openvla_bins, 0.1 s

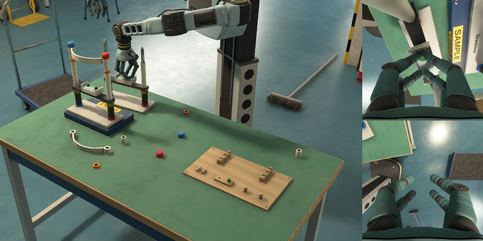R -429 -549 2295, 0 85 52, -71 -37 60, 29, tips 18 -23 131, 19 23 131, -19 23 131, -19 -22 131. L -248 -211 2053, 2 84 53, -75 37 -55, 12, tips 19 14 131, 19 -15 131, -19 -8 128, -19 9 128. Base. Camera 1787, 0 -85 -52

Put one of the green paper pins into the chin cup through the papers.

128 128 128 128 128 128 68 128 128 128 128 128 128 128 128 128 128 128 128 128 125 126 126 127 129 36 128 128 128 128 128 128 128 128 128 128 128 128 128 128 128
